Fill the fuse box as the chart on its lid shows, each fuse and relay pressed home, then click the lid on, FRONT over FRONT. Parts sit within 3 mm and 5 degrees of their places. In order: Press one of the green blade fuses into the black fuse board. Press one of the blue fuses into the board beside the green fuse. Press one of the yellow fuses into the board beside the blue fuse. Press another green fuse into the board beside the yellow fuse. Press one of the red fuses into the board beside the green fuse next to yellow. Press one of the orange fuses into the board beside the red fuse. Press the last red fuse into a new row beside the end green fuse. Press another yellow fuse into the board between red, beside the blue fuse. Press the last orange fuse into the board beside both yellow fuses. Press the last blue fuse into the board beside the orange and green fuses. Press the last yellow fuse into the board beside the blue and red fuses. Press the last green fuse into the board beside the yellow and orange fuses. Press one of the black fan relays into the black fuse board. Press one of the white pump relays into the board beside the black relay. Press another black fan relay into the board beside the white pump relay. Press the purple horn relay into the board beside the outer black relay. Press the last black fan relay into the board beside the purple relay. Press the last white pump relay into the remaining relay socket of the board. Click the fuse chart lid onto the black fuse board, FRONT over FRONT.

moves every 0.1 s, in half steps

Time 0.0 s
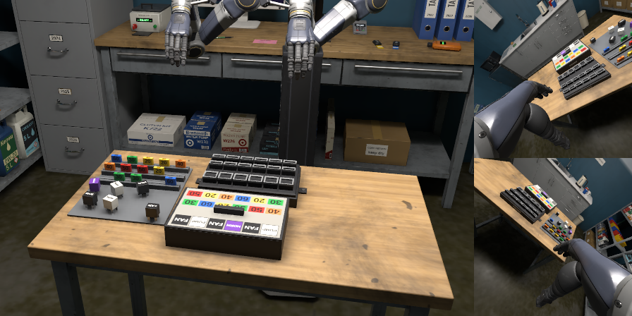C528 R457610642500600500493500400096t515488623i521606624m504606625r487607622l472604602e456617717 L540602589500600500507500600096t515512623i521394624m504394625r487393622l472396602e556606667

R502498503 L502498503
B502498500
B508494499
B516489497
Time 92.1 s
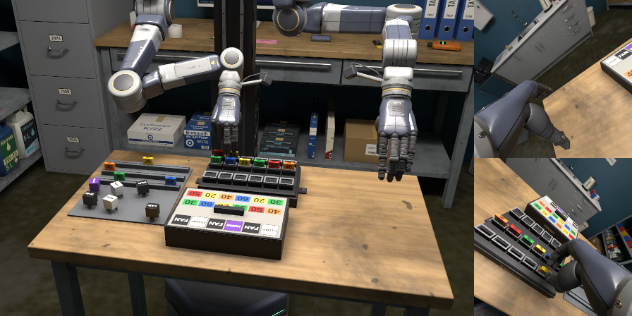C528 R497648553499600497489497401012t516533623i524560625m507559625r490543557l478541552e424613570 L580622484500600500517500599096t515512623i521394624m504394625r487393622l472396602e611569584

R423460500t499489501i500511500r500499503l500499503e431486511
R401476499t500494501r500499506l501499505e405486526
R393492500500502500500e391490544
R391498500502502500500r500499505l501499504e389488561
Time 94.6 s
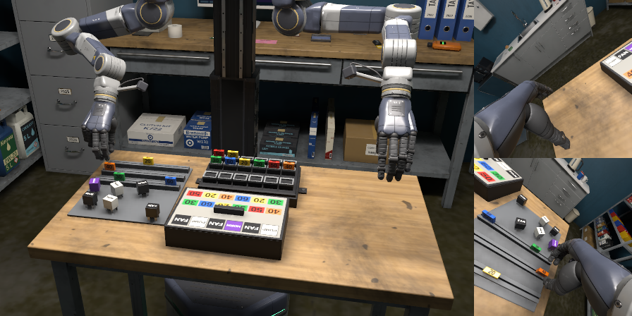C528 R411652550500600500484500401032t515523624i524570625m507570625r490540566l479539559e367593639 L579622484500600500517500599096t515512623i521394624m504394625r487393622l472396602e611569584

R500524502t500505500i500496500m500496500
R500526500t500505500i500496500m500496500
R500526502500498500500t500504500i500496500m500496500
R500522502t500504500i500496500m500496500
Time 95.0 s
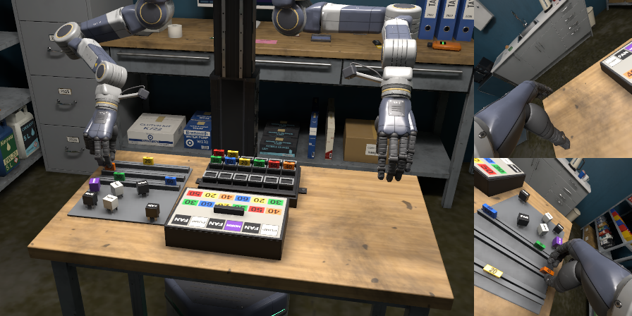C528 R411657550500600500484500401021t515529624i524565625m507565625r490540566l479539559e368596640 L579622484500600500517500599096t515512623i521394624m504394625r487393622l472396602e611569584

R498516502t500504500i500496500m500496500
R500508502t500504500i500496500m500496500
R500504502t500504500i500496500m500496500
Rt500504500i500496500m500496500
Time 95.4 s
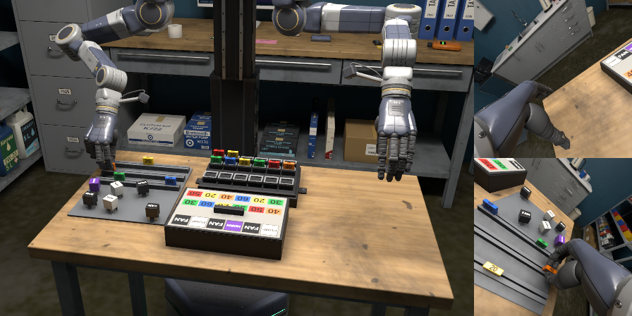C528 R411660550500600500485500401010t516534624i524560625m507559625r490540566l479539559e369598640 L579622484500600500517500599096t515512623i521394624m504394625r487393622l472396602e611569584

Rt499505500i500496500m500496500
Rt499503500i500495500m500496500
Rt500504498i500498499m499499499
Rt501513495i499495498m499495497r500500498l500500498
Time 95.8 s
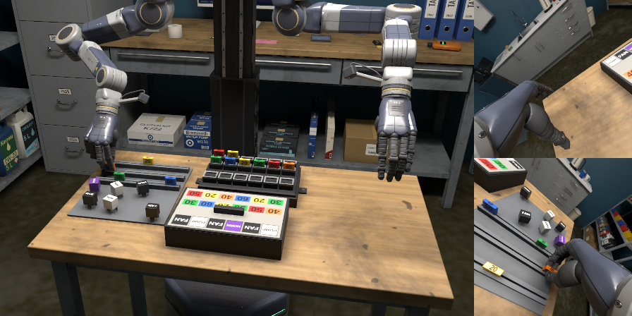C528 R411660550500600500485500401006t515536625i524556626m507557626r490540566l479539559e369598640 L579622484500600500517500599096t515512623i521394624m504394625r487393622l472396602e611569584

Rt503522491i498492496m499492495r500500497
R500496502t503522491i498490496m499490495l501500497e497494494
R500478502r500500497e493484493
R502456502r500500497l501501498e489474491
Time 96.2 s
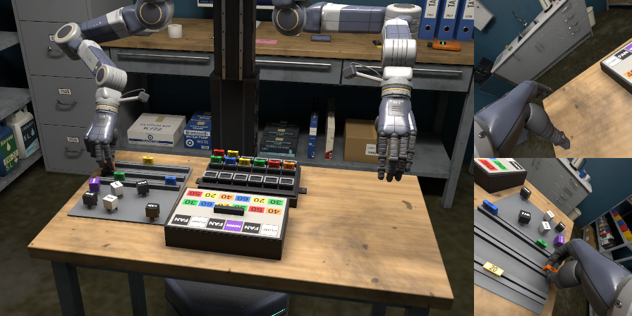C528 R411658550500600500485500401004t515538624i524556625m506557624r490540563l479539557e368596639 L579622484500600500517500599096t515512623i521394624m504394625r487393622l472396602e611569584

R506430503l500500498e486462486
R517414504r500500497l500500498e485460478
R547422502e490480451
R577444502498500500500r500500497l500501498e500504419
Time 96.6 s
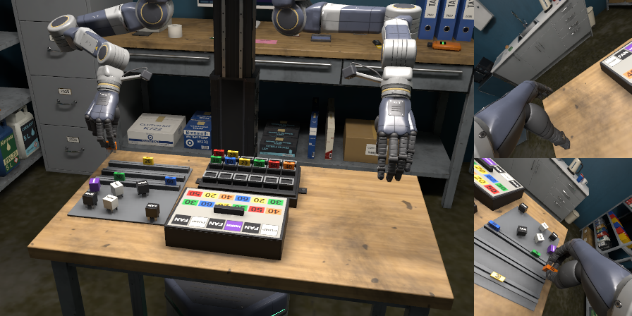C528 R414644550500600500485500401003t515538624i524556625m506557624r491540560l479540554e365589634 L579622484500600500517500599096t515512623i521394624m504394625r487393622l472396602e611569584

R595470502e509524398
R601490501e525534380
R603498503500502500500r499501499l500501498e540538372
R605500505498502500500e558540370
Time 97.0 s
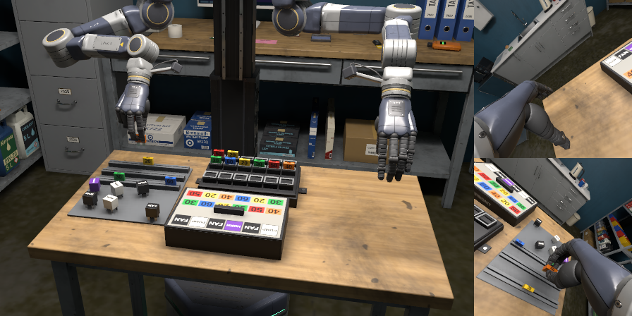C528 R438638550500600499484499401003t515538624i524557625m506557624r490540558l479541552e370596609 L579622484500600500517500599096t515512623i521394624m504394625r487393622l472396602e611569583

R605500505e572536374
R603500505i497489496r500501499e586532382
R603500503e599528392
R605500503e607524406
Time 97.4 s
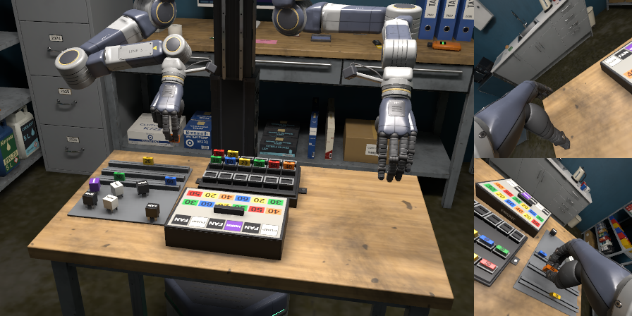C528 R461638550499600498483498401003t515538624i523557625m506557624r490541557l478541551e388603583 L579622484500600500517500599096t515512623i521394624m504394625r487393622l472396602e611569584

R605500505498500500500r500502499e613518419
R605500505e614512433
R603500505e612506447
R603500505498498498500e610500460
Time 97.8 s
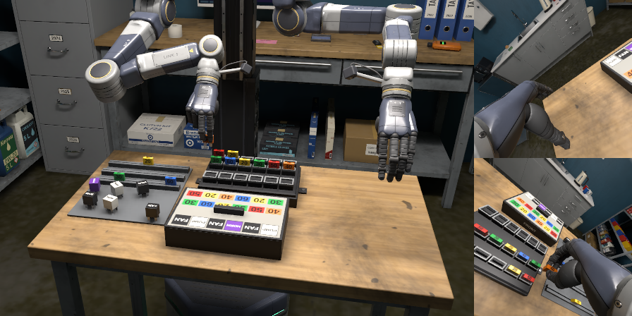C528 R484638550499600498483497401003t515538624i523557625m506557624r490543556l478541551e414606568 L580622484500600500517500599096t515512623i521394624m504394625r487393622l472396602e611569584

R603502505e607498470
R597506504498500500500e600498481
R575520504e576502492
R551532504e545508502
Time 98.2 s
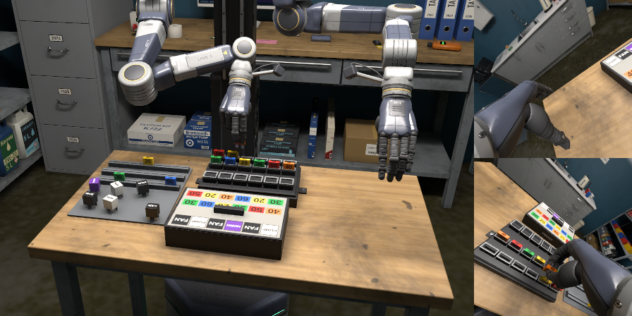C528 R505641551498600496483496402003t515538624i523557625m506557624r490543556l478541551e435606563 L580622484500600500517500599096t515512623i521394624m504394625r487393622l472396602e611569584

R523532503e517510506
R504522503
R498514502
R498512502
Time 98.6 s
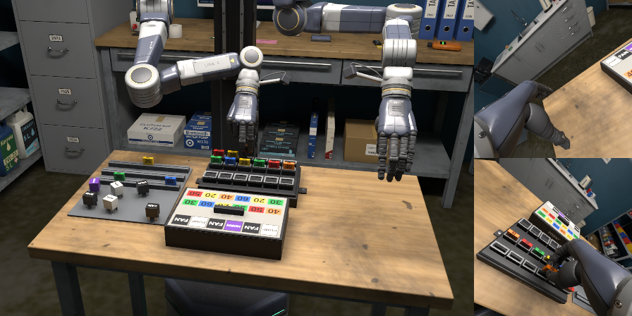C528 R508646551499600496483496401003t515538624i523557625m506557624r490543556l478541551e437608564 L579622484500600500517500599096t515512623i521394624m504394625r487393622l472396602e611568584

hold
Rt502520492
hold
hold
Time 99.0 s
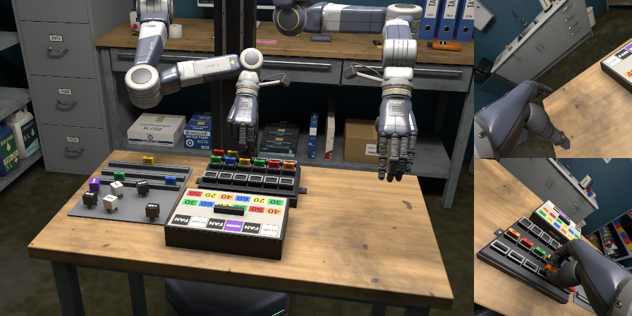C528 R508647551499600496483496401003t515538624i523557625m506557624r490543556l478541551e437608565 L580622484500600500517500599096t515512623i521394624m504394625r487393622l472396602e611569584

R497498504498500496500
R497500508497500494500
R499504506
R498508502500500498500
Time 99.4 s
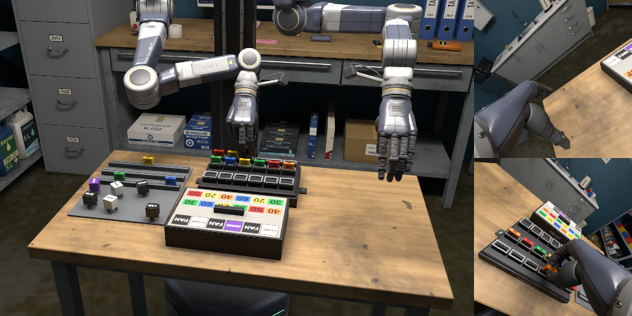C528 R508647552501600495483496401003t515538624i523557625m506557624r490543556l478541551e436609565 L579622484500600500517500599096t515512623i521394624m504394625r487393622l472396602e611569584

R498510502
R498510502
R498510502
R498508502
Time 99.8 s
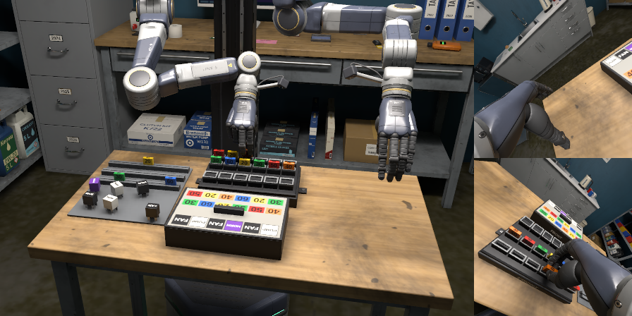C528 R508650551502600495483496402003t515538624i523556625m506557624r490543556l478541551e435610566 L580622484500600500517500599096t515512623i521394624m504394625r487393622l472396602e611569584

hold
hold
Rt503526488i498486493m500488494
R498506502t506542474i496476487m499479488r500500501l500500501
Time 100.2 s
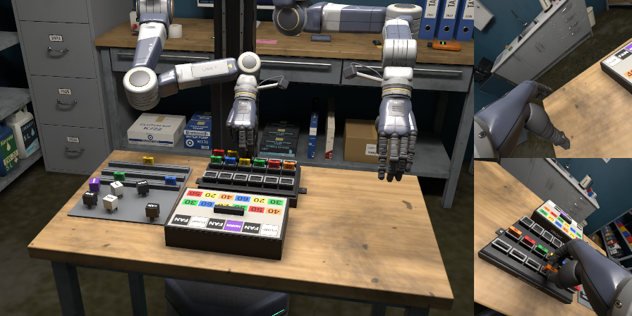C528 R508650551502600495483495402003t515538624i523556625m506556624r490543556l478541551e435610566 L580622484500600500517500599096t515512623i521394624m504394625r487393622l472396602e611569584

R497510504t510552460i495470482m498473482
R497514506
R495522507t510551460i494470482r500500499
R495528507l500500499
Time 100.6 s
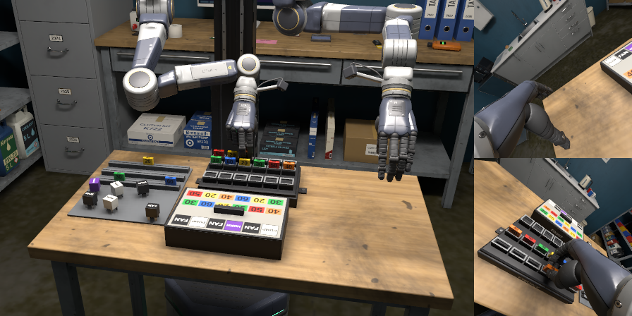C528 R508651551503600494483495402001t515540623i523556625m506556624r490543556l478542552e435611567 L580622484500600500517500599096t515512623i521394624m504394625r487393622l472396602e611569584

R493534509t511551458i495471483e495508505
R493540509e495508505
R493534509
hold
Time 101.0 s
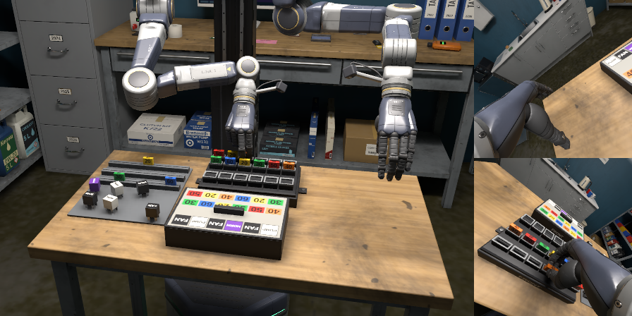C528 R508653552503600493483494402001t515540623i523556625m506556624r490543556l478542551e434611567 L580622484500600500517500599096t515512623i521394624m504394625r487393622l472396602e611569583

hold
R495522507t504531484i497484493m499485492
R497510504t500501500i500500501m500499500
R498504502t500499500i500501500m499501500
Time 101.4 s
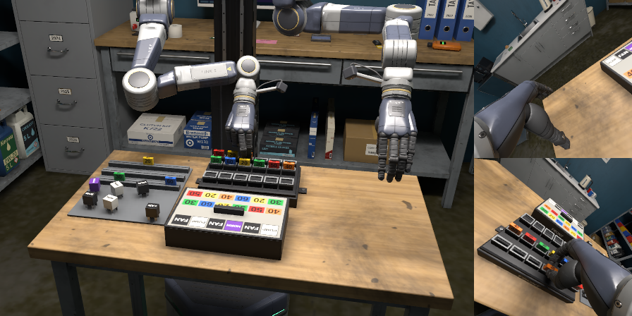C528 R508652552502600494483495402003t516539623i522557625m509557624r490543556l478542551e434611567 L579623484500600500517500599096t515512623i521394624m504394625r487393622l472396602e611569583

R500496502t499498500i501502500m498502500
R499478504t500498499i500503499m499503500
R492460501t500492500i500508500m500508501r500499502l500499501
R466454490t500485501i500512500m500513501r500497503l501497503e472478489
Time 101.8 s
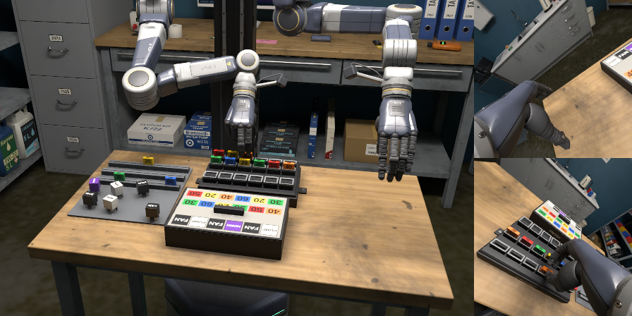C528 R506647551502600495483496401016t515532623i523563625m507563625r490542557l478541551e435610566 L580622484500600500517500599096t515512623i521394624m504394625r487393622l472396602e611569584

R439456478502500500500t500488501i501509500m500509501r500498506l501498505e443478493
R419472468i501505500r500499504e418484505
R409490465502498502500e407490516
R407498466r500500502l500500502e405492526
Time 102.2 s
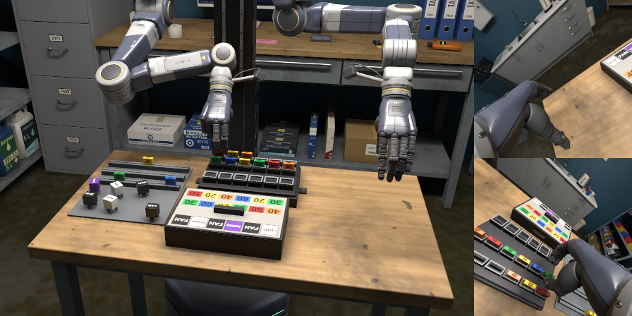C528 R489642544501600497484497401033t515523624i524570625m507570625r490540561l478539556e418606567 L579622484500600500517500599096t515512623i521394624m504394625r487393622l472396602e611569584

R409498463502500502500e406492534
R409500463r500500502l500500502e411490542
R409504465r500500502e413488547
R411510467502500500500r500500502l501500502e424488550
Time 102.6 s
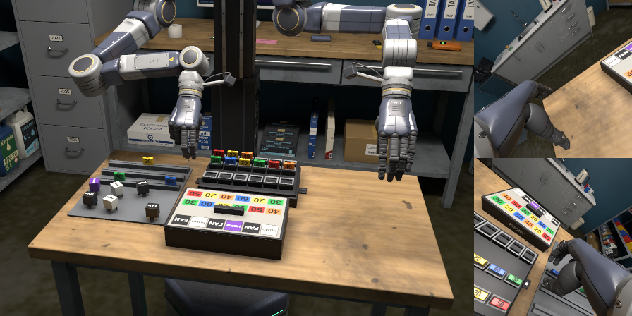C528 R469643536501600498484498401033t515522624i524571625m507570625r490540564l478539558e398604576 L580622484500600500517500599096t515512623i521394624m504394625r487393622l472396602e611569584

R419516468r500500502
R436524476502500502500
R458528485
R477524493
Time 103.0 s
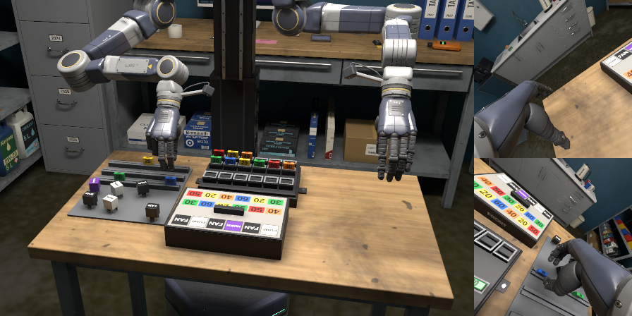C528 R457648531500600500484500401033t515522624i524571625m507570625r490540566l479539559e387604585 L579622484500600500517500599096t515512623i521394624m504394625r487393622l472396602e611569584

R490518499
R496512501
R498510502
R498506502
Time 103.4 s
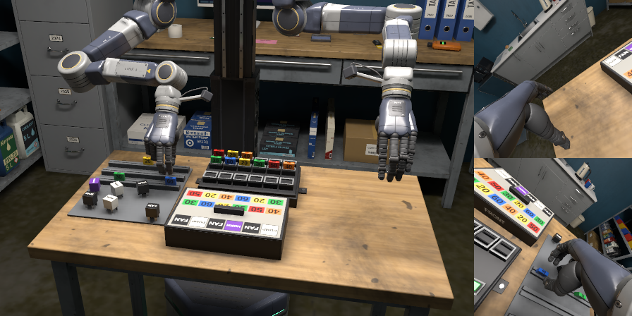C528 R456651530500600500484500401033t515522624i524571625m507570625r490540566l479539559e387605587 L580622484500600500517500599096t515512623i521394624m504394625r487393622l472396602e611569584

hold
hold
hold
R500508502t500504500i500496500m500495500
R500518500e500500500
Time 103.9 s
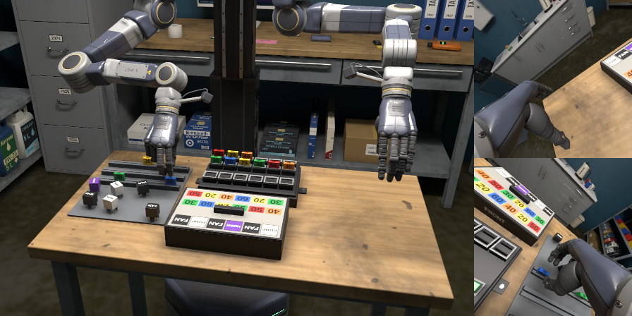C528 R456652530500600500484500401031t515523624i524570625m507569625r490540566l479539559e387606587 L580622484500600500517500599096t515512623i521394624m504394625r487393622l472396602e611569584

R500524500i500496500m500495500
R498526500t500503500i500496500m500495500
R500524502500498500500i500496500m500495500
R499522504t500503500i500496500m500495500
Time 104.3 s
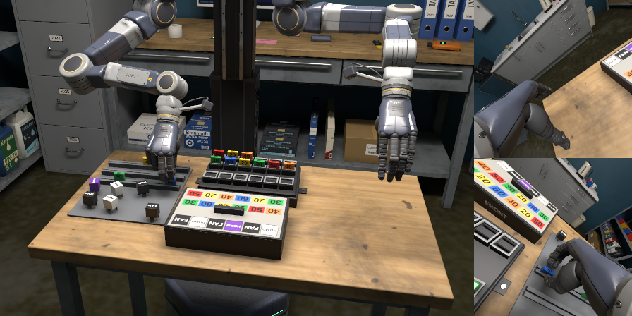C528 R457658530500600500485500401020t515528624i524564625m507562625r490540566l479539559e387607588 L579622484500600500517500599096t515512623i521394624m504394625r487393622l472396602e611569584

R498516502t500503500i500496500m500495500
R498508502i500496500m500495500
Rt500503500i500496500m500495500
R498500502t500503500i500496500m500495500
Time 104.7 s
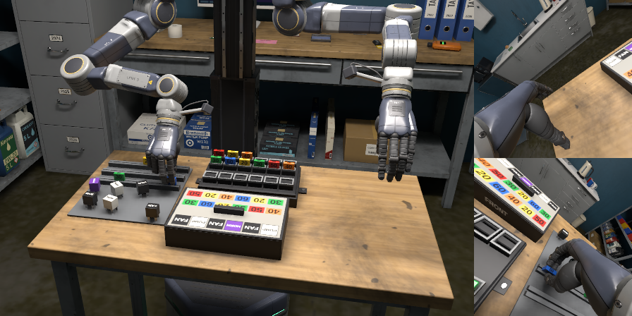C528 R456660530500600500485500401011t516531624i524559625m507556625r490540566l479539559e388608588 L579622484500600500517500599096t515512623i521394624m504394625r487393622l472396602e611569584

Rt500503500i500495500m500495500
Rt499503501i500495500m500496500
Rt499499500i500495500m500500499
Rt500501500m499498499
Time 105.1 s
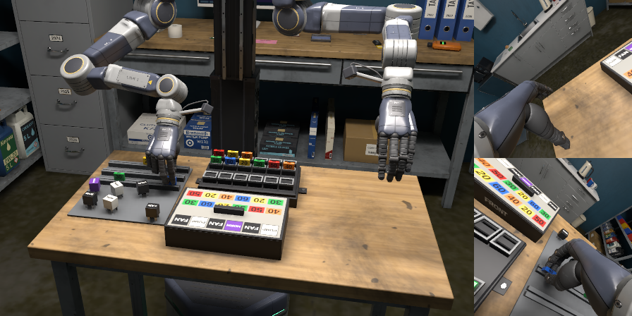C528 R456660530500600500485500401007t515531625i524554626m507553626r490540566l479539559e388608589 L580622484500600500517500599096t515512623i521394624m504394625r487393622l472396602e611569584

Rt501510497i499497498m499494497r500500499
R500496502t502519494i498495497m499490496r500500497l500500498
R500478502t503524491i497492496m499488494
R501456504t502522492i498491496r500500497l501500497
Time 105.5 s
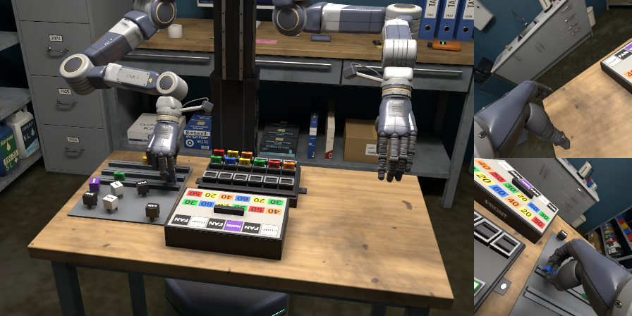C528 R457658530500600500485500401004t516534624i523554625m507553626r490540563l479539558e388607588 L579622484500600500517500599096t515512623i521394624m504394625r487393622l472396602e611569584

R505428505i498489496m499488494r500500497e499472476
R515412508l501501498e507464463
R544422516498502500500r500500497l500500498e534474447
R574446527e562488436
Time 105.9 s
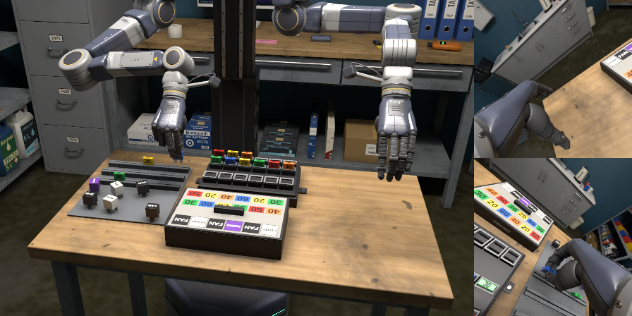C528 R461642532500600499485499401003t516534624i524553625m509552626r491540560l479540555e390602580 L579622484500600500517500599096t515512623i521394624m504394625r487393622l472396602e611569584

R593472532i497491496r499500497l500500498e582498433
R599490534498500500500e593504440
R599498534e598504449
R599500536498500500500m496488493r500501499l500501498
